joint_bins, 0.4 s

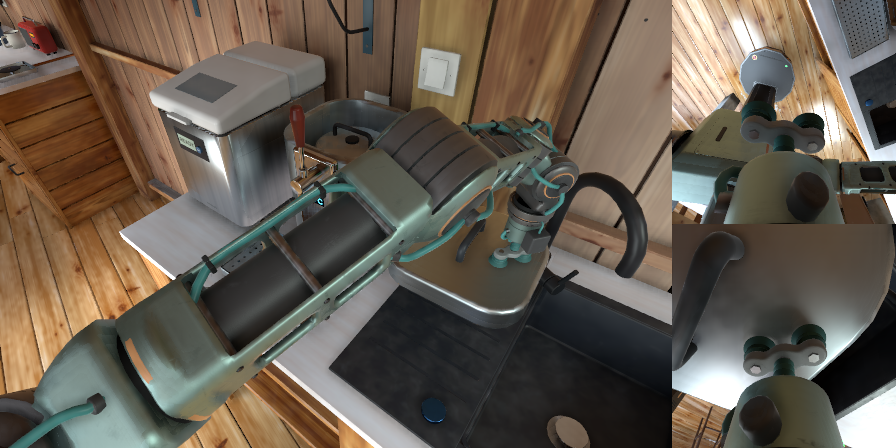R joints 124 57 -9 48 35 -56 -92, 415 -791 173, 1 0 -100, 12 -99 0, 0. L joints 157 -8 47 63 -66 -103 112, 381 -74 609, 0 0 -100, 0 -100 0, 40. Torso joints 827. Camera -31 -447 696, 74 -5 -67, -10 -99 -4

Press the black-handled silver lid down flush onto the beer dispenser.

130 129 132 128 136 130 122 0 129 129 129 129 129 127 128 255 127
